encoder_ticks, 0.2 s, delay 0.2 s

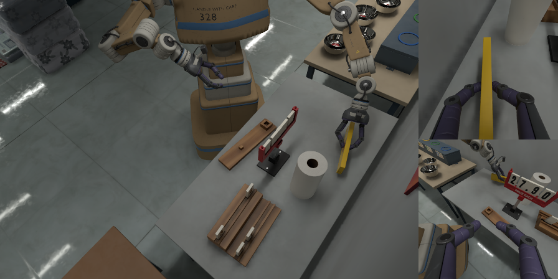R joints 82 35 -55 108 -71 4 170, 434 -53 932, 17 74 -65, 98 -18 5, 27, tips 0 -22 146, 0 22 147. L joints 84 37 -129 41 -1 26 -169, 653 405 708, 63 -33 -71, -46 -89 0, 10, tips 0 12 145, 0 -15 146. Torso joints 364. Base. Camera 1207 -84 1706, -55 -3 -83, 9 99 -10
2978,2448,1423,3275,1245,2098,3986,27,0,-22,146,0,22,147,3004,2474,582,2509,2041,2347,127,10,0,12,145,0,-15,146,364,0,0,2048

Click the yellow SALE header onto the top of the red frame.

2978,2448,1423,3275,1245,2098,3986,27,0,-22,146,0,22,147,3199,2539,531,2690,1949,2334,111,0,0,-18,126,0,31,114,364,0,0,2048
